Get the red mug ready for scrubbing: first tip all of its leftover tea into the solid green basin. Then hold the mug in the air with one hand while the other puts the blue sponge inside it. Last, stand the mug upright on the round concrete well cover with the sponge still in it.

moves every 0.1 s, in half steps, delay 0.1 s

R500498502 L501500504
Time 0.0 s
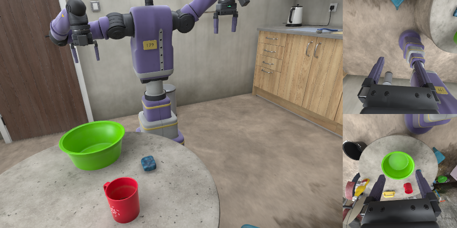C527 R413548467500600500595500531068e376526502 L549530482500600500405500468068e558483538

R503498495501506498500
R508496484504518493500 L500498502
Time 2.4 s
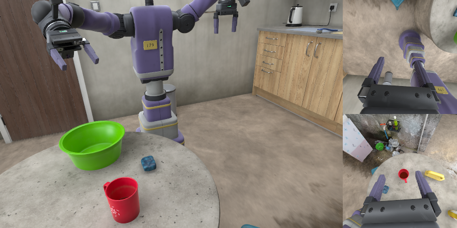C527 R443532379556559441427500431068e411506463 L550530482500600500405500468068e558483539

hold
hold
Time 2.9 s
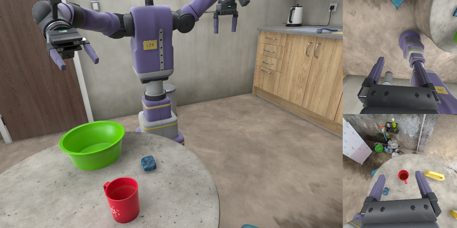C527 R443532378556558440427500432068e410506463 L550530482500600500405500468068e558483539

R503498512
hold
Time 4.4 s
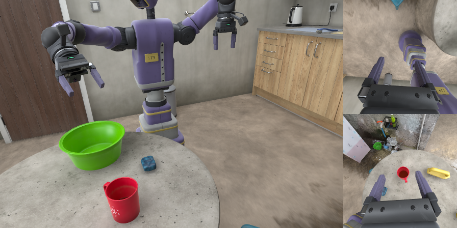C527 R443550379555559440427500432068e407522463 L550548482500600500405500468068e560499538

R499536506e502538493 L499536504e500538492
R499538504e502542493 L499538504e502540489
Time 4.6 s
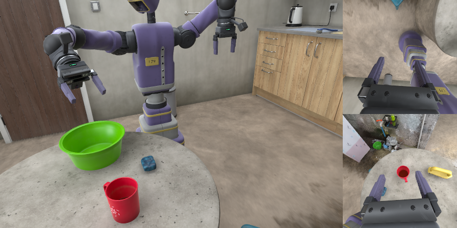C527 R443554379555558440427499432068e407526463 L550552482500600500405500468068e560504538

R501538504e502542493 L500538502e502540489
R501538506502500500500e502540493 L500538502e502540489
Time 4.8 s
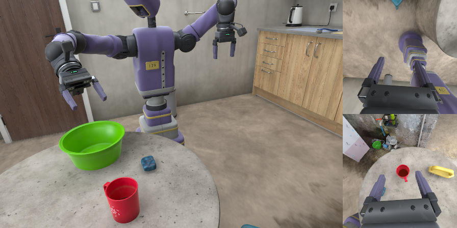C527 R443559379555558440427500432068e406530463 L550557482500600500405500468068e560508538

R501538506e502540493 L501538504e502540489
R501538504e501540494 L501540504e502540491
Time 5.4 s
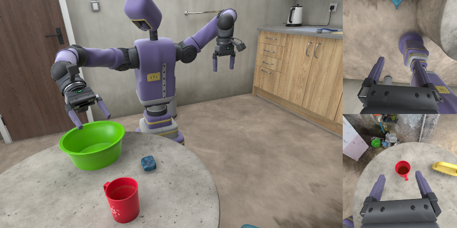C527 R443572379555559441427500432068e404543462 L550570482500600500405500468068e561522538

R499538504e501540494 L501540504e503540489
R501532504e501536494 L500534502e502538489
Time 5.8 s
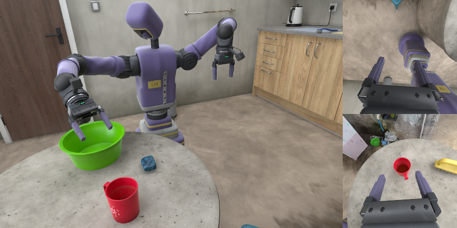C527 R443581379555559441427500432068e403551462 L550579482500600500405500468068e562532537

R501536504e501540494 L501538504e502540491
R501538506e501540494 L500538502e503540489
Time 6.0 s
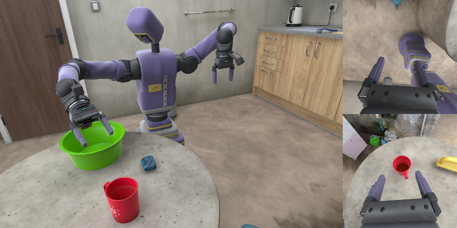C527 R443585379555559441427500432068e402556462 L550583482500600500405500468068e563536537

R501536504e501538494 L500536502e503540489
R501534504e501538494 L499534504e502538491
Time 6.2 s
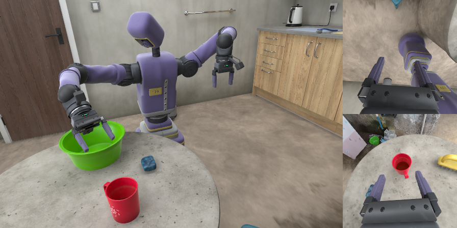C527 R443590379555559441427500432068e402560462 L550587482500600500405500468068e563541537

R501536504e501538494 L499538504e502540491
R501536504e501540494 L501540504e503542489
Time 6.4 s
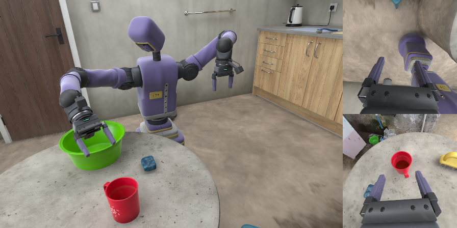C527 R443594379555559441427500432068e401564462 L550592482500600500405500468068e564546537

R501536504e499540494 L500538502e503540489
R499532504e499536494 L500534502e502536491
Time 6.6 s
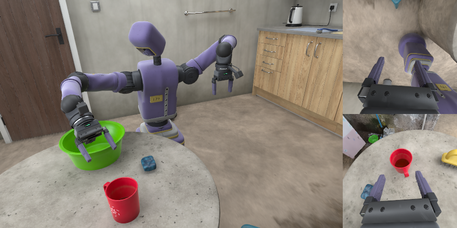C527 R443598379555559441427500432068e401568462 L550596482500600500405500468068e564551537

R499532504e501536494 L501534504e502536491
R501532506e501536494 L499534504e502538491
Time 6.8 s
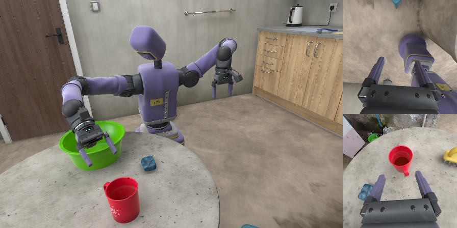C527 R443602379555559441427500432068e400572461 L550600482500600500405500468068e565555537

R501528504e501534496 L499530504e502538491
R501522504e501532496 L501524504e500536492
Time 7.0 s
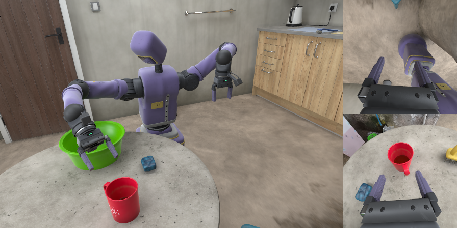C527 R443606379555559441427500432068e400576461 L550603482500600500405500468068e565560537

R501514504498500499500e501524496 L501516504e498524492
R501506504 L499508504
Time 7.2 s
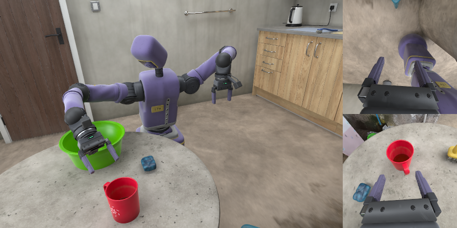C527 R443607379555558440427500432068e399579462 L550605482500600500405500468068e565563537

hold
hold
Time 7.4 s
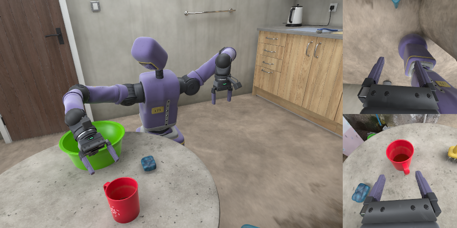C527 R443607379556558440427500432068e399579462 L549606482500600500405500468068e565563537

R501500504
hold
hold
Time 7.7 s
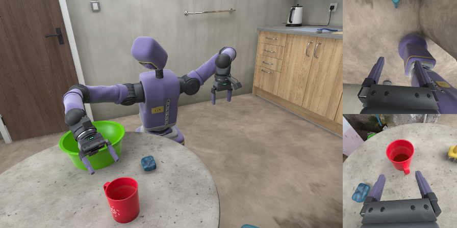C527 R443607379556558440427500432068e399579462 L549606482500600500405500468068e565563537

R497500488500490502500
R498506474503478503488
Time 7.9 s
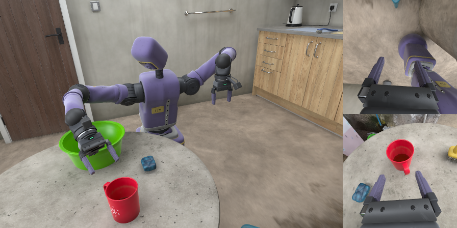C527 R443607378557558442429500430068e400579460 L549606483500600500405500468068e565563537

R508526473502480501500
R518544479500488500500
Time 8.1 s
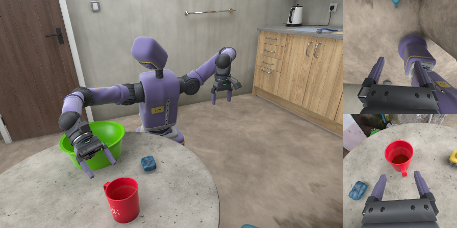C527 R444610374561560448435500424056e405582455 L549606482500600500405500468068e565563537

R519550483
R520550487
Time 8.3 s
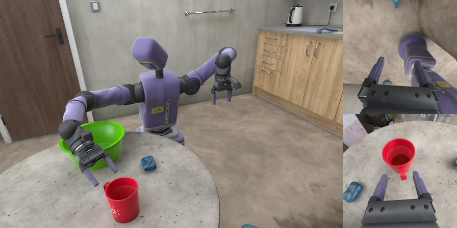C527 R446616372563560450437500422056e408585452 L549606482500600500405500468068e565563537

R518546489
R513538493
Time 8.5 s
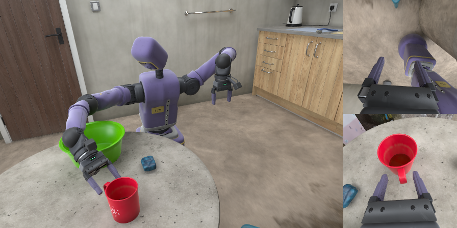C527 R448622370562559449437500422056e411588451 L549606482500600500405500468068e565563537

R508520498
R503506503
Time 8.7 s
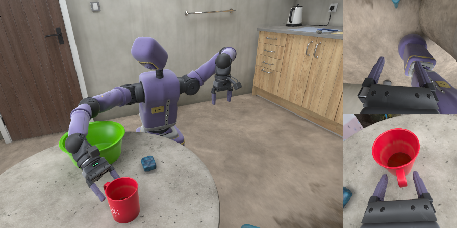C527 R449624369562559449437500422056e412589450 L549606482500600500405500468068e565563537

hold
R499498504500500500460
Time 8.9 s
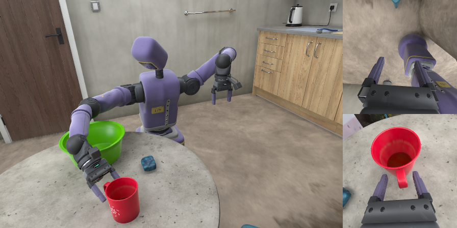C527 R449625369562559449437500423056e412589450 L549606482500600500405500468068e565563537

R501498504500500500460
R501498504500500500460
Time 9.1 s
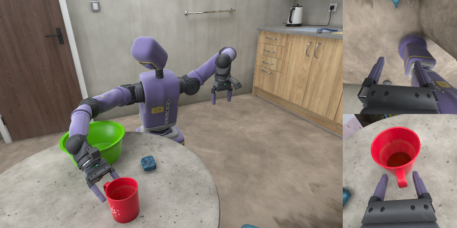C527 R449625369562559449437500423040e412590450 L549606482500600500405500468068e565563537

R501498504498500500460
hold
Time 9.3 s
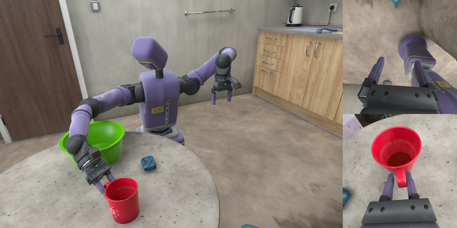C527 R449625369562559449437500422014e412590450 L549606482500600500405500468068e565563537

hold
hold
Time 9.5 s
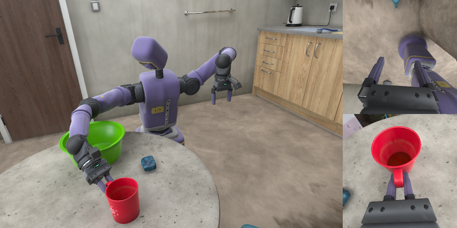C527 R449625369562559449437500422014e412590450 L549606482500600500405500468068e565563537

hold
hold
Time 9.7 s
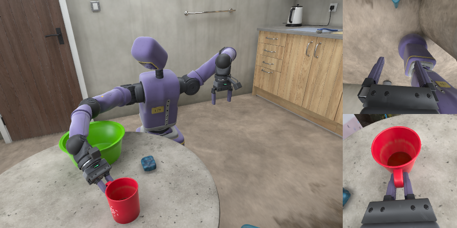C527 R449625369562559449437500422014e412590450 L549606482500600500405500468068e565563537

hold
R499496504
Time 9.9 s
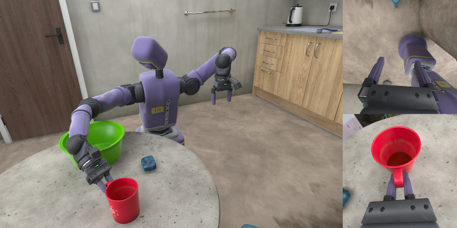C527 R449625369562559449437500422014e412590450 L549606482500600500405500468068e565563537

hold
R501496504
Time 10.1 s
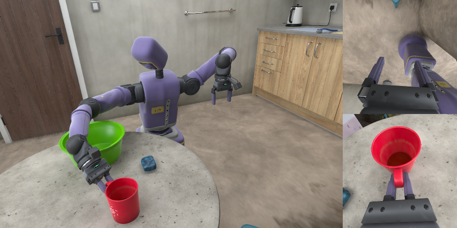C527 R449625369562559449437500422014e412589450 L549606482500600500405500468068e565563537

hold
hold
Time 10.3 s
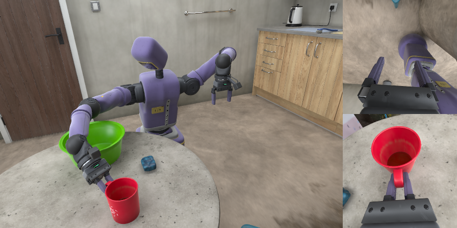C527 R449624369562559449437500422014e412589450 L549606482500600500405500468068e565563537

R496476509
R491454514
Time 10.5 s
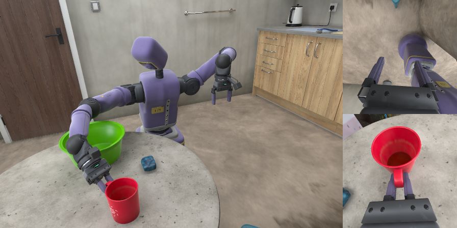C527 R448623369562559449437500423014e411588450 L549606482500600500405500468068e565563537

R487434524498496499500
R481420533498490499500
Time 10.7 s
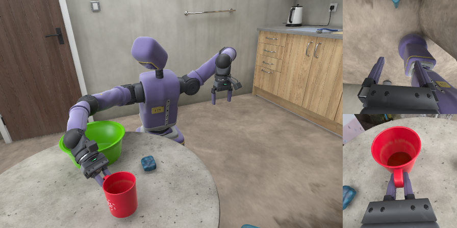C527 R447616371563559449438499422014e409585452 L549606482500600500405500468068e565563537

R469420553494476501500e474484521
R459428569488460503500e469498524
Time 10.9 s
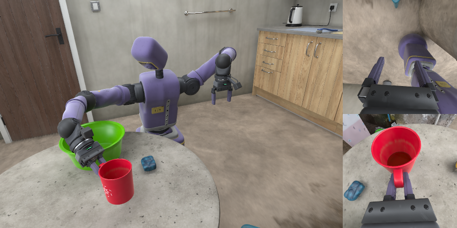C527 R444607377567558454444497417014e405583455 L549606482500600500405500468068e565563537

R454436581484450502500
R451442588482444504500
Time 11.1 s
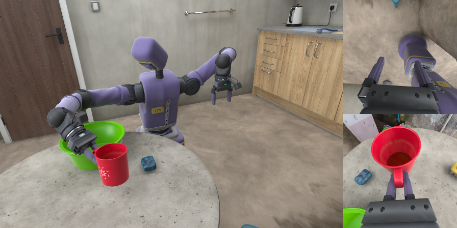C527 R438600385574557463461492408014e401583459 L549606482500600500405500468068e565563537

R448446591482442504500
R443448588481444505500
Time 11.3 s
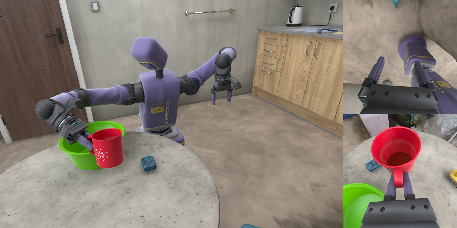C527 R432594395579556476482485403014e399582461 L549606482500600500405500468068e565563537

R438460577474458504500
R437474562467474502500
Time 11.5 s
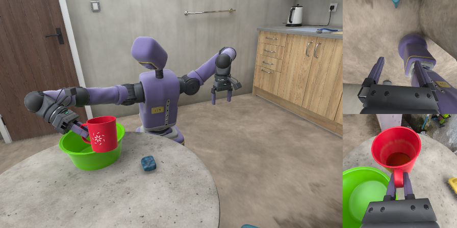C527 R425589403581556484498475403014e397581463 L549606482500600500405500468068e565563537

R449484545471484501500
R466492529482492500500
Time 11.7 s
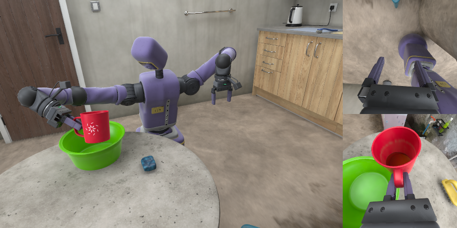C527 R418588408582554483504464407014e393582467 L549606482500600500405500468068e565563537

R485496514489496498500
R498498507496498499500
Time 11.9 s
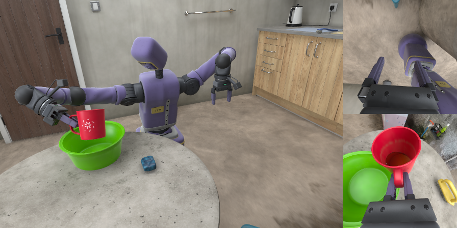C527 R416587409583553482505460408014e392583468 L549606482500600500405500468068e565563537

hold
hold
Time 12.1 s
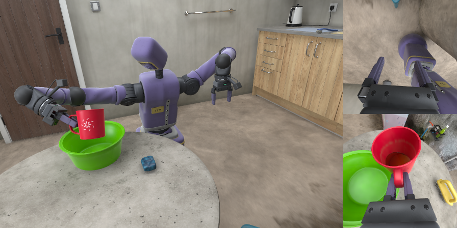C527 R416588409583553482505460408014e392583468 L549606482500600500405500468068e565563537

R489500513492498500500
R475504523480496501500
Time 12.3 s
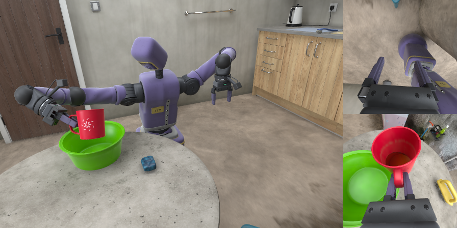C527 R415588410583553481506458410014e391584469 L549606482500600500405500468068e565563537

R463506527465494500500
R459508528452492499500
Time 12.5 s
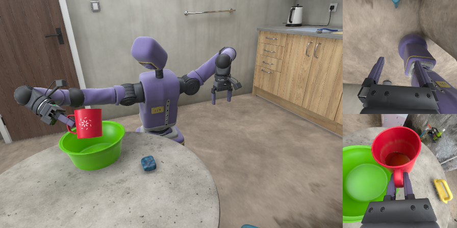C527 R411589413583550476508446416014e387587473 L549606482500600500405500468068e565563537

R470510522451490500500
R486510512451490501500
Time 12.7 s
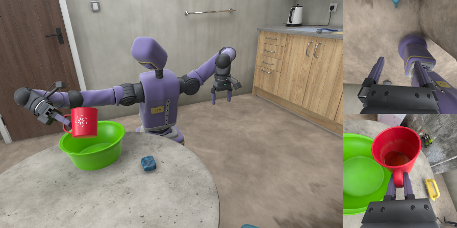C527 R407590415584545470511431428014e385592478 L549606482500600500405500468068e565563537

R498510507455492501500
R501510506461492499500
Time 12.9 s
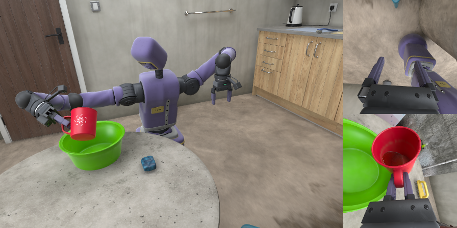C527 R406592415585539465513419442014e383596481 L549606482500600500405500468068e565563537

R503510505463494501500
R502512508463494501500
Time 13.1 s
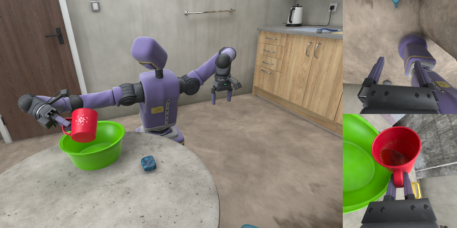C527 R406593415586534461515412455014e382599483 L549606482500600500405500468068e565563537

R502510510465494500500
R502508510465496500500
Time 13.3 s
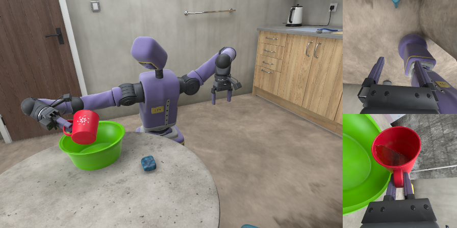C527 R407595416587528459516406468014e382602485 L549606482500600500405500468068e565563537

R503506512465496500500
R501502514465496498500
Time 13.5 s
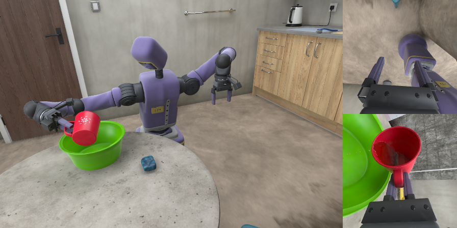C527 R407596417587523456516403482014e381605488 L549606482500600500405500468068e565563537

R500496516465496498500
R500490516463496501500e499514515
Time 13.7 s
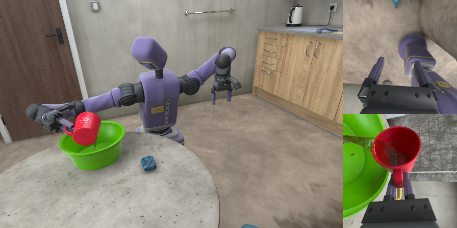C527 R406596418588516455516401496014e381609490 L549606482500600500405500468068e565563537

R500484518461498501500
R501478522459498500500
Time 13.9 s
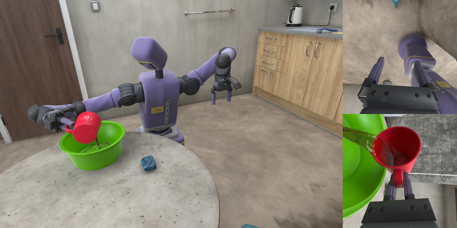C527 R406594420588510454516402511014e381610492 L549606482500600500405500468068e565563537

R500474527454498499500
R498474527452498499500e511536502
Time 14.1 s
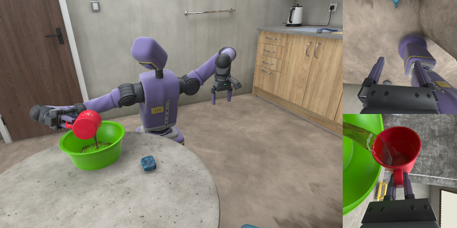C527 R406591423588501453516405528014e382614493 L549606482500600500405500468068e565563537

R500478525460498497500e513536495
R501482520470498497500e511526493
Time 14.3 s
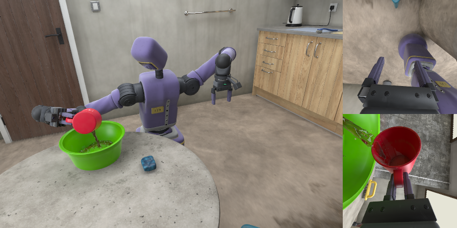C527 R406589425589493454515411543014e384618493 L549606482500600500405500468068e565563537

R499490513484500500500e505512497
Re503504495
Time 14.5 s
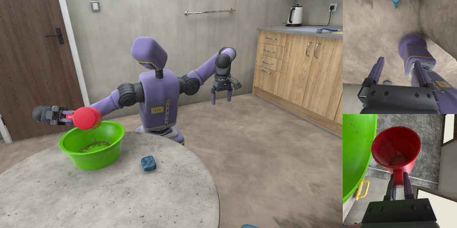C527 R406588427589489455515414549014e384620493 L549606482500600500405500468068e565563537

hold
hold
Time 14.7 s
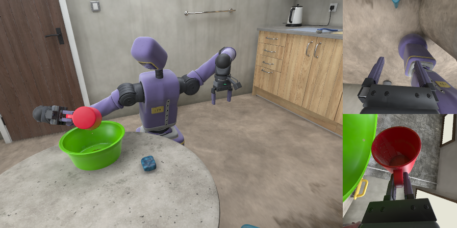C527 R406588427589489455515414549014e384620493 L549606482500600500405500468068e565563537

hold
hold
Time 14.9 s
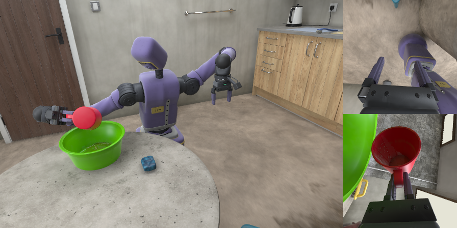C527 R406588427589489455515414549014e384620493 L549606482500600500405500468068e565563537

R502496501
hold
